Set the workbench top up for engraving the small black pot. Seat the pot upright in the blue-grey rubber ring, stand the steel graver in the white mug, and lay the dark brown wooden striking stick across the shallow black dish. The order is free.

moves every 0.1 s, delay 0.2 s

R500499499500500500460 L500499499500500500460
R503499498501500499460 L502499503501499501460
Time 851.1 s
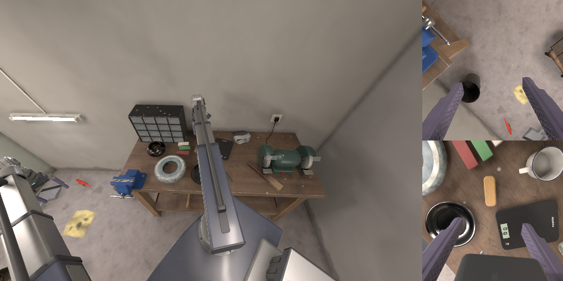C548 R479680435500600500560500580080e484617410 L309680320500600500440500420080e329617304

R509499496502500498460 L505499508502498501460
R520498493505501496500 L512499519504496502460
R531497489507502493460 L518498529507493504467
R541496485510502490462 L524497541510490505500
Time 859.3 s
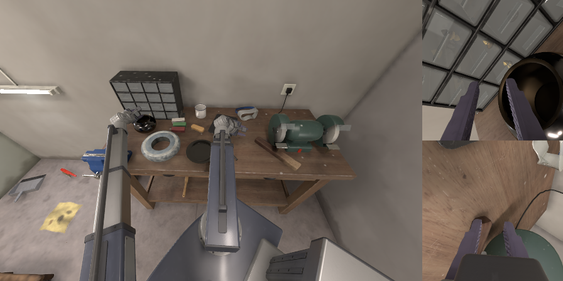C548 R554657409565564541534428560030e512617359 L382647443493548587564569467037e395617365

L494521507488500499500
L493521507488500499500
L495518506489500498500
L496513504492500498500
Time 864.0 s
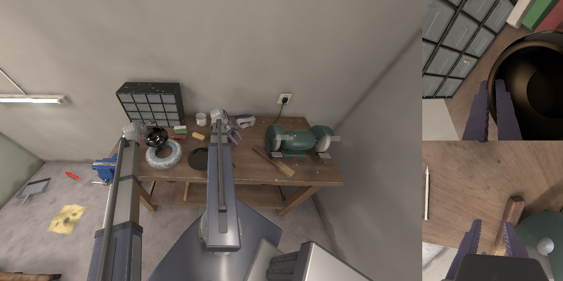C548 R543669399555584496566460564030e509617375 L407660415495568573565557451008e415617347

R481512486494509516500 L513499484
R480511486496509517500 L506499492500501500500
R480510487499508518500
R481508489501506516500
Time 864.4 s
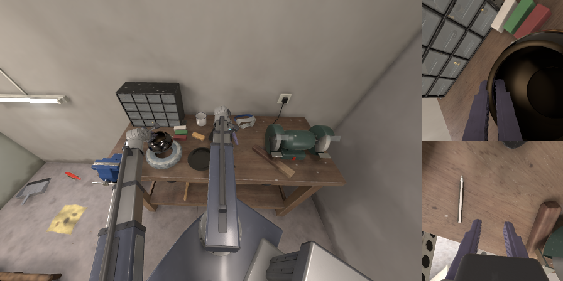C548 R537675394535592481580481557030e513617380 L414660406496568573565557450008e423617337

R484506491503504513500
R488504493503503509500
R492502495503502506500
hold
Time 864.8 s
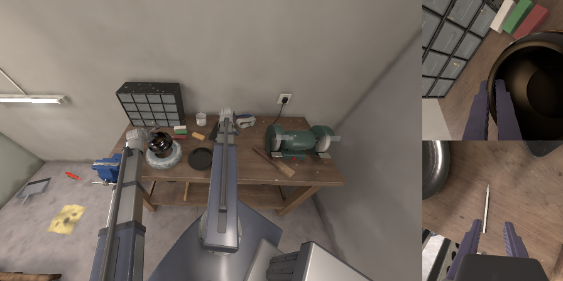C548 R530678390514597480586498550030e518617378 L414660406496568573564558450008e423617336

hold
hold
R499499499
R499499499
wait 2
R500501499 L500502499
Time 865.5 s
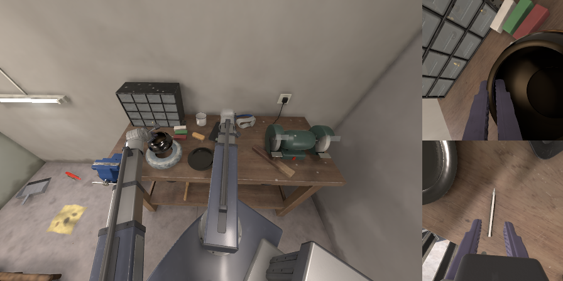C548 R528678389510598482587500549030e519617375 L414660406496568573564558450008e423617336

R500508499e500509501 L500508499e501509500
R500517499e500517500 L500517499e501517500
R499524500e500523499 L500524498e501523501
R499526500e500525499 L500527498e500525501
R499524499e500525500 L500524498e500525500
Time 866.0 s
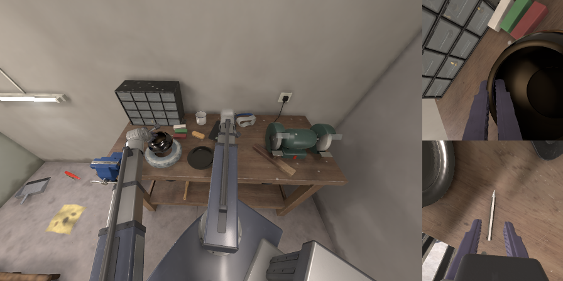C548 R528678389510598482587500549030e519616375 L414660406496568573564558450008e423616336

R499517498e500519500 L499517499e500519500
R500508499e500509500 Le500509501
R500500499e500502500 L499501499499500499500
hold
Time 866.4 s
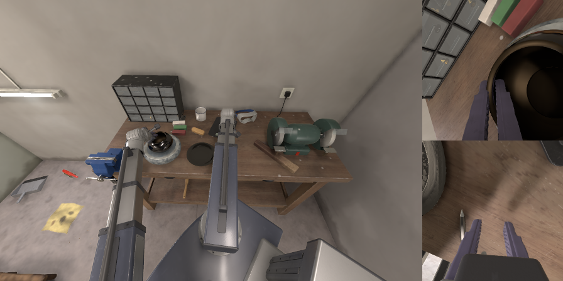C548 R528678389510598482587500549030e519616375 L414660406496568573565558450008e423616336

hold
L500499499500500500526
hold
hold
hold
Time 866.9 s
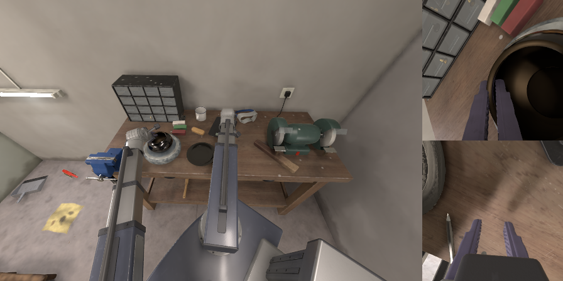C548 R528678389510598482587500549030e519617375 L414660406496569573565557450008e423617336

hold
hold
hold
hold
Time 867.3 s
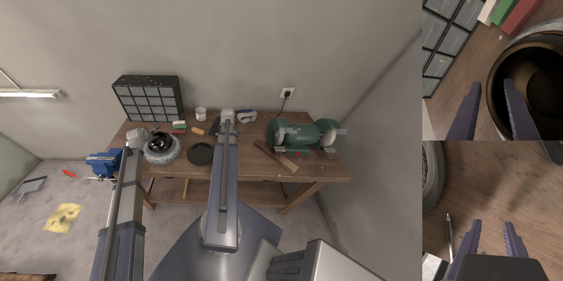C548 R528678389510598482587500549030e519617375 L414660406496569573565557450034e423617336

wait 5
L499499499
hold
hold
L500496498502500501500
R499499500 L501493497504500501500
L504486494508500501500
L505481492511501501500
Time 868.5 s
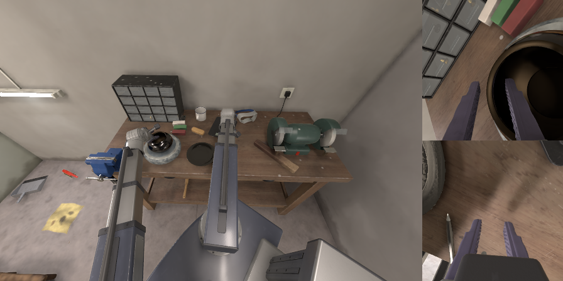C548 R528678389510598482587500549030e519617375 L414659406496568574564558450034e423617336

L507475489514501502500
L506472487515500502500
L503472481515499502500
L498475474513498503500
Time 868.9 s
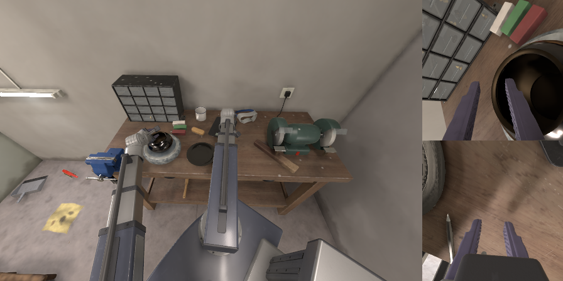C548 R528678390510598482587500549030e519617376 L417652403495556583563566459034e425617328

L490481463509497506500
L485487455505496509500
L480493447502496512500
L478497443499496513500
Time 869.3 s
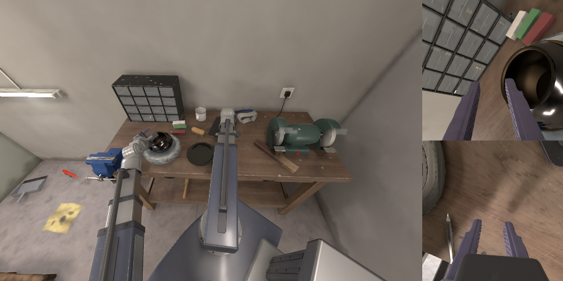C548 R528678390510598482587500549030e519617376 L415644392489543590559575471034e428617314

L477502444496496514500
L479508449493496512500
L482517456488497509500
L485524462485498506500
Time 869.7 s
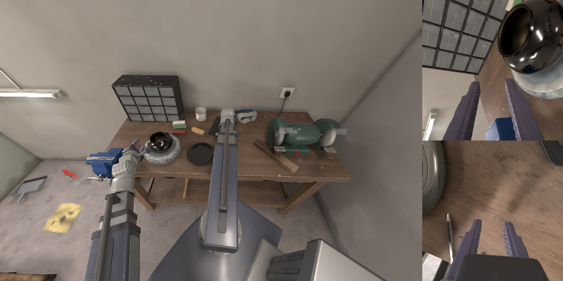C548 R528678390510598482587500549030e519617376 L407643371477542588547584472034e429617294

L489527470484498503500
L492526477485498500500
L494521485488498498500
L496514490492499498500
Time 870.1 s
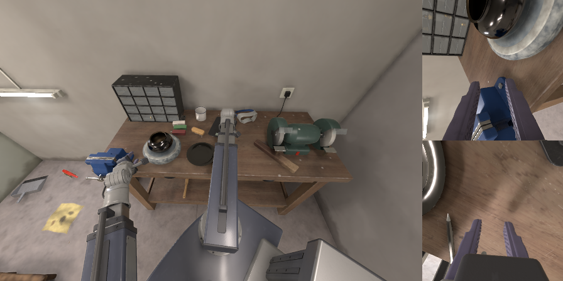C548 R528678390510598482587500549030e519617376 L402652357472556578542580457034e429617285

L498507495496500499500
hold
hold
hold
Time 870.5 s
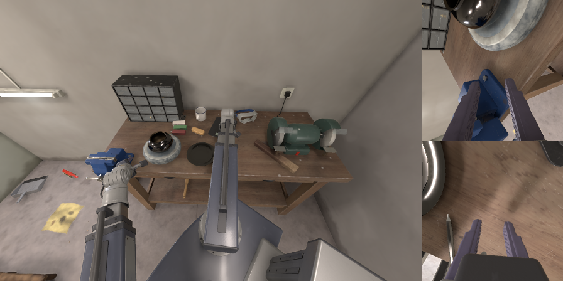C548 R528678390510598482587500549030e519617376 L401657353472564571544575450034e428617285

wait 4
R496499495
R493499490
R487499482
R482499476
R479499472500499500500
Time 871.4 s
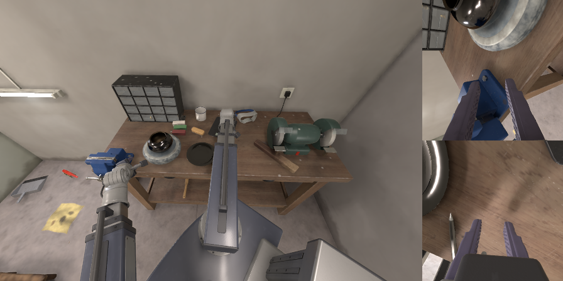C548 R527678388510598482587500549030e518617374 L401657353472564571544575450034e427617285

R479499472
R484499478500499500500
R489499485500499500500
R494499493
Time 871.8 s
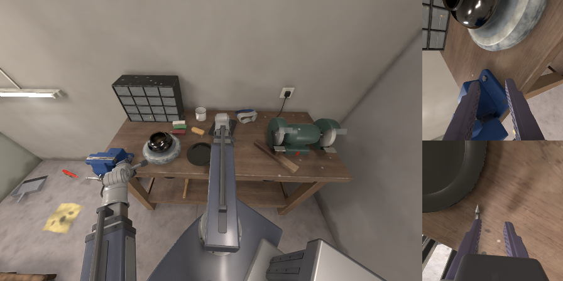C548 R520678378511598482587500550030e512617364 L401657353472564571544575450034e428617285

hold
R499499499
hold
hold
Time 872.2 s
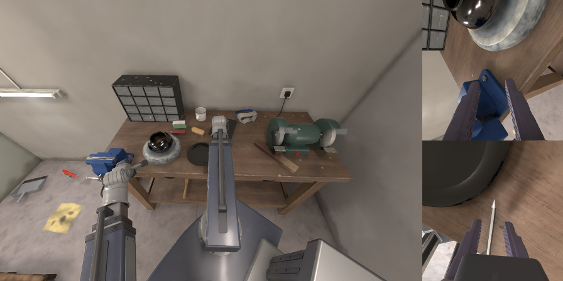C548 R517678374511598483586500551030e510617360 L401657353472564571544575450034e428617285

R500502500 L500502499
R500508500e500509501 L500508500e501509500
R499515500e500516500 L500515500e501516500
R499517499e500518500 L499517500e500518501
R499512499e500513500 L499513499e500513500
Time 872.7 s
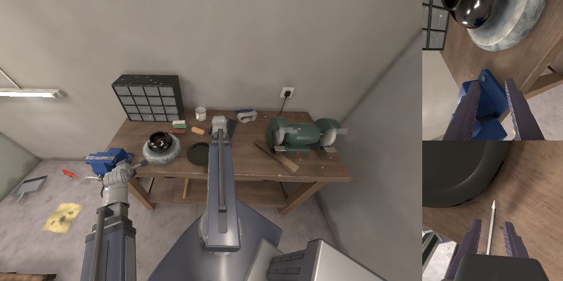C548 R517678374511598482586500551030e510617360 L401657353472564572544575450034e428617285

hold
hold
hold
R500499500500500500470
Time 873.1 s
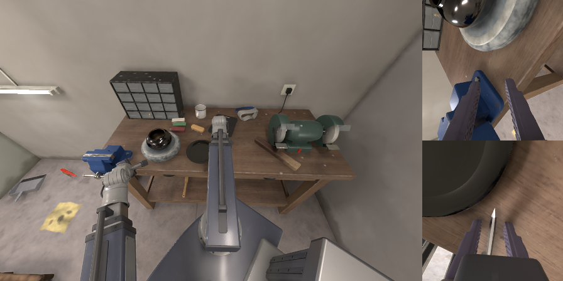C548 R517678374511598482586500551030e510617360 L401657353472564571544575450034e428617285

hold
hold
R499499500
hold
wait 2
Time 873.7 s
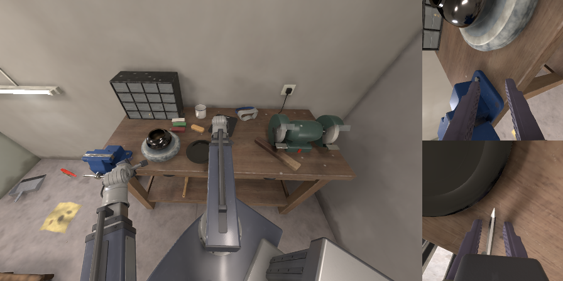C548 R517678374511598482586500551024e510617360 L401657353472564571544575450034e428617285

hold
hold
L500499500
R500494499e500495500 L500495500e501495500
R500486499e500487500 L500487500e501487500
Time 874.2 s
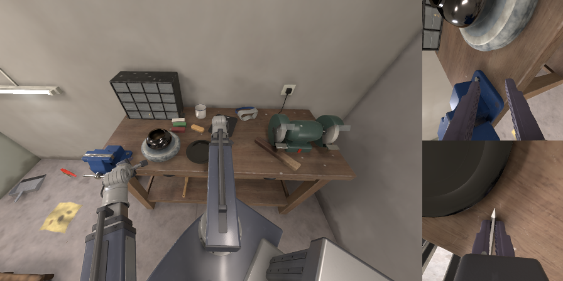C548 R517678374511598482586500551007e510617360 L401657353472564571544575450034e428617285

R500477500e500480501 L499477499e501480499
R499470500e499476502 L499471499e501476498
R499468500e499475503 L499468499e501475497
R499468499e499475502 L499470500e501475498
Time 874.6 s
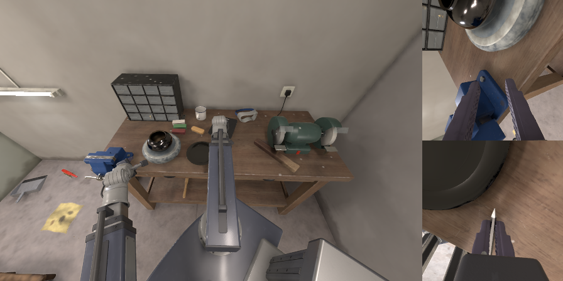C548 R517678374511598482586500551007e510618360 L401657353472564572543575450034e428618285

R499472499e500475500 L499474499e500475501
R499479499e501480498 L499482499e500480503
hold
R500497500
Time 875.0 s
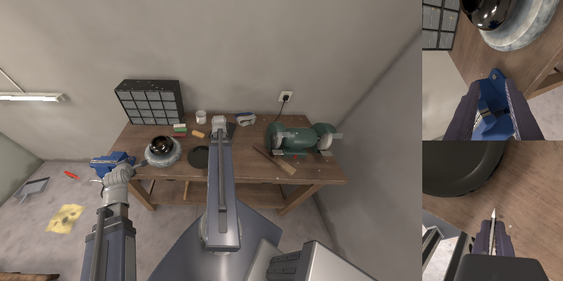C548 R517678374511598482586500551007e510618361 L401657353472563572543575451034e428618285

L500501500
hold
hold
R499498505499499498500
R499497513499497496500
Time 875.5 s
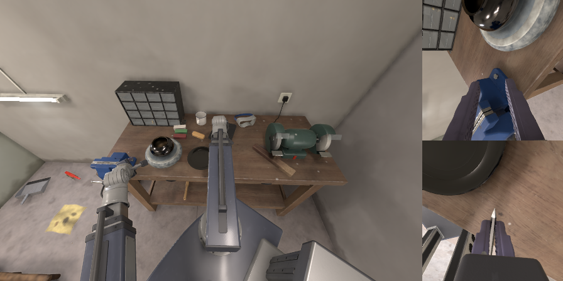C548 R517678374511598482586500551007e510617360 L401657353472564571544575450034e428617285

R498496525499495493500
R498495535500494490500
R498493546502492486500
R499491553505490484500
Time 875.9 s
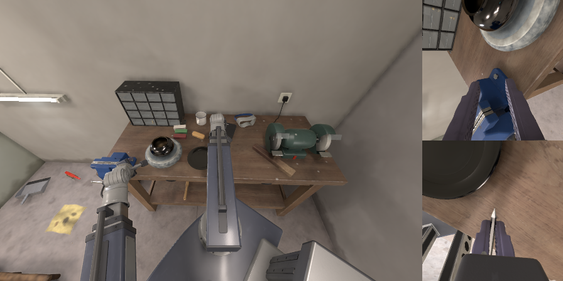C548 R517678379516597482584496554007e507617366 L401657353472564571544575450034e428617285

R498490555508489484500
R498489554511489486500
R497489552514489488500
R497488551516489490500
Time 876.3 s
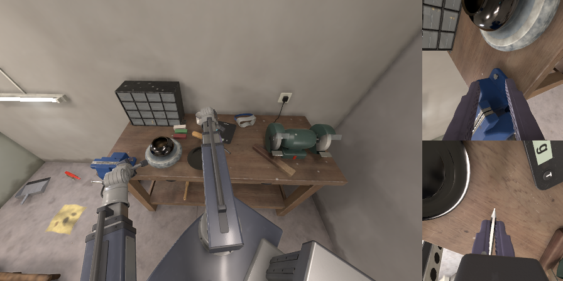C548 R516675399537593490574477563007e496617380 L401657353472564571544575450034e428617285

R495488550517488493500
R495487549517488495500
R493487547518488497500
R491486546518488499500
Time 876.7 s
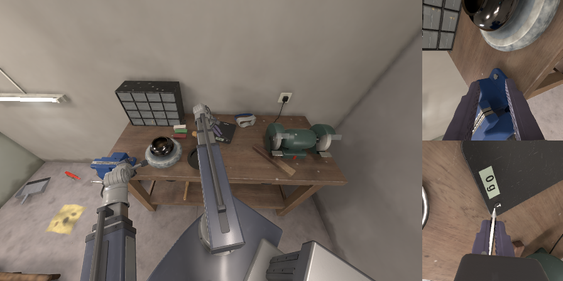C548 R515671419549586514560455566007e489617386 L401657353472564571544575450034e428617285

R488487543518488502500
R486486542518489504500
R486486540517490507500
R485486539517491509500
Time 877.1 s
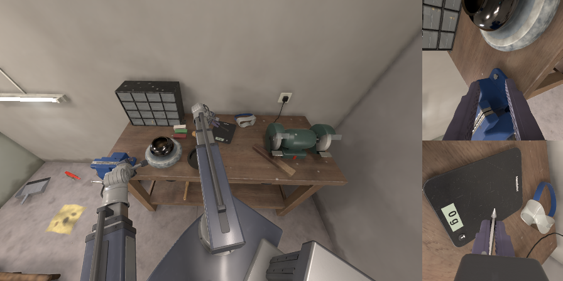C548 R512666438545579542549439562007e488617387 L401657353472564571544575450034e428617285

R484486537516492511500
R484486535515493513500
R486487532513495515500
R487487530512497517500
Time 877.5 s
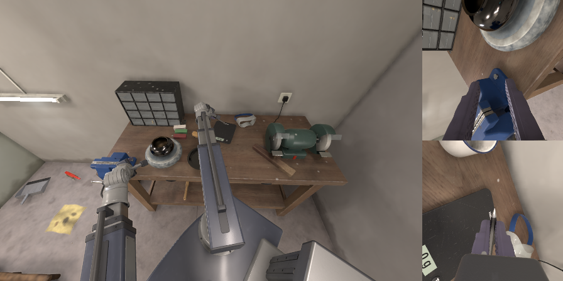C548 R506662454530571563549431554007e491617389 L401657353472564571544575450034e428617285

R487488527510499518500
R488488525509500519500
R487489522507501520500
R487490520506501520500
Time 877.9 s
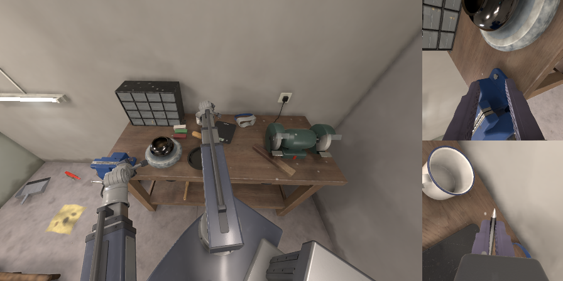C548 R501657466512564576562435545007e496617394 L401657353472564571544575450034e428617285

R484490517504501521500
R481490515503501521500
R478491512502501521500
R476491511501500521500
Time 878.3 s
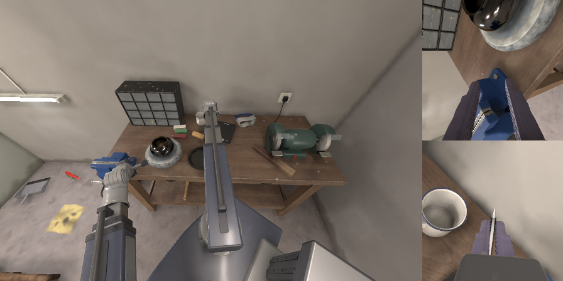C548 R495654474496559581578451539007e500617399 L401657353472564571544575450034e428617285

R475491510500500521500
R476491510499500521500
R478492508498499519500
R481492507498499516500
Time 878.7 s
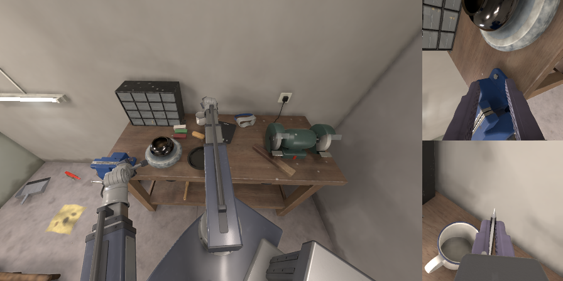C548 R486651479480554582589475538007e500617403 L401657353472564571544575450034e428617285

R486494505498499511500
R490495503499499507500
hold
R498498499
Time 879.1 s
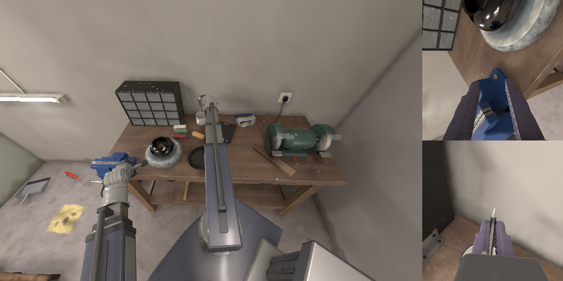C548 R479649483468551580592497539007e500617407 L401657353472564571544575450034e428617285

R499499498500500500500
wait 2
R500500499 L499501499
R500506499e501507500 L499506499e500507500
R500514500e501515500 L499515499e500515500
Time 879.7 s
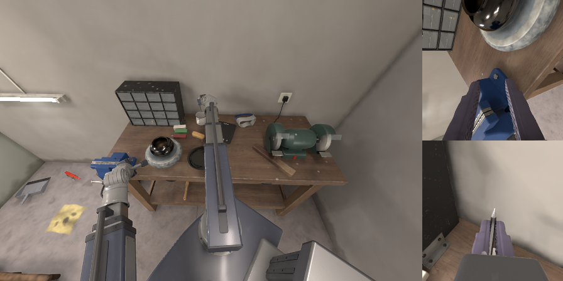C548 R478648483466550580592500540007e500617408 L401657353472564571544575450034e428617285

R499522500e500522501 L500523499e500522501
R499528499e499525502 L500529499e500525503
R499531499e499525502 L500531499e499525504
R500529499e500525502 L499530499e499525503
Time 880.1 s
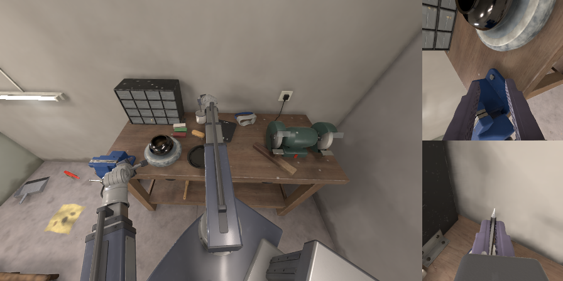C548 R478648483466550580592500540007e501617408 L401657353472564571544575450034e428617285

R500526499e500525501 L499527499e500525501
R500525499e500524500 L499527499e500524501
R499524499e500524500 L500526499e500524501
R499522499e500524499 L500524500e501524500
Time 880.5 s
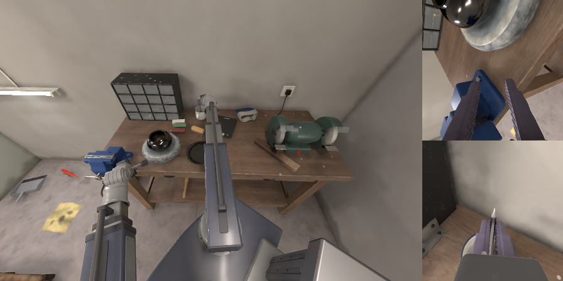C548 R478649483466552579592500540007e500617408 L401658353472566570544574449034e427617286

R499516499e501521498 L500517500e501521498
R500508499501500501500e501512499 L499508499e501512498
hold
hold
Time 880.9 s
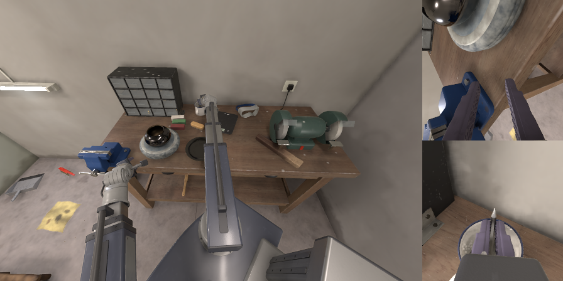C548 R478649483466550580592500540007e500617408 L401657353472565571544574450034e428617285

hold
hold
R499498499500500500514
hold
hold
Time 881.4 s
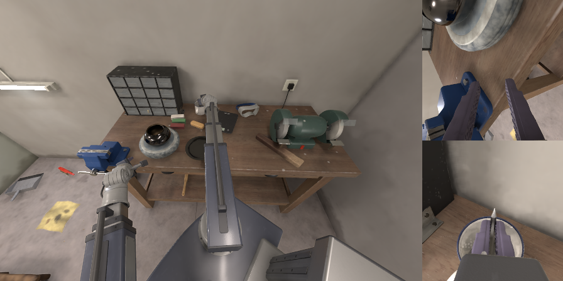C548 R478648483466550580592500540007e501617408 L401657353472564572544575450034e428617285

hold
hold
hold
hold
